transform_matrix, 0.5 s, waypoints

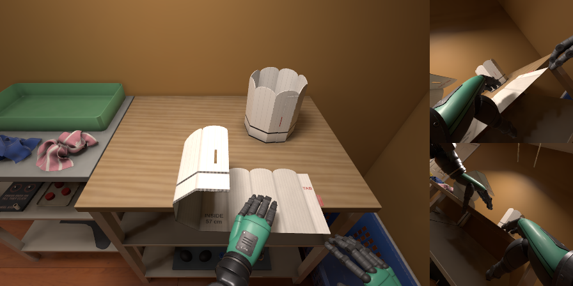R 309 -290 764, 69 40 -60, 52 30 80, 96, tips 15 -12 123, 21 105 124, 4 106 126, -13 107 122, -28 105 102. L 387 -121 812, 61 -34 -72, -63 35 -70, 96, tips 15 12 123, 21 -106 124, 4 -106 125, -13 -107 122, -28 -104 102. Base. Head 0 36. Camera 135 0 1318, 74 0 -67, 0 -100 0
right matrix: -0.501 0.518 0.693 0.309 0.865 0.302 0.400 -0.290 -0.002 0.800 -0.600 0.764; gripper: 0.096; thumb: 0.015 -0.012 0.123; index: 0.021 0.105 0.124; middle: 0.004 0.106 0.126; ring: -0.013 0.107 0.122; little: -0.028 0.105 0.102
left matrix: -0.492 -0.625 0.606 0.387 -0.871 0.351 -0.344 -0.121 0.002 -0.697 -0.717 0.812; gripper: 0.096; thumb: 0.015 0.012 0.123; index: 0.021 -0.106 0.124; middle: 0.004 -0.106 0.125; ring: -0.013 -0.107 0.122; little: -0.028 -0.104 0.102
base: 0.000 0.000 0.000
head: -0.001 0.628

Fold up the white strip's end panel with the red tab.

right matrix: -0.486 0.517 0.705 0.345 0.874 0.286 0.393 -0.304 0.002 0.807 -0.590 0.723
left matrix: -0.502 -0.646 0.575 0.423 -0.865 0.374 -0.336 -0.193 0.002 -0.665 -0.746 0.783; thumb: 0.015 0.013 0.123; index: 0.022 -0.107 0.124
